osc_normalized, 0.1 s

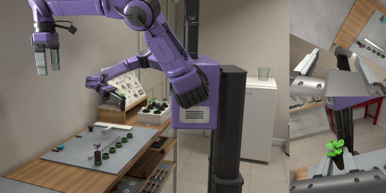R 385 -299 243, -85 37 -37, 40 92 0, 28. L 544 218 484, 0 0 -100, 0 -100 0, 94. Base. Camera 154 1105 613, 7 -97 -24, -100 -7 -1

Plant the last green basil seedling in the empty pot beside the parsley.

[-0.032, -0.084, 0.003, -0.005, 0.002, 0.082, 0.51, 0.000, 0.000, 0.000, 0.000, 0.000, 0.000, -1.00, 0.000, 0.000, 0.000]
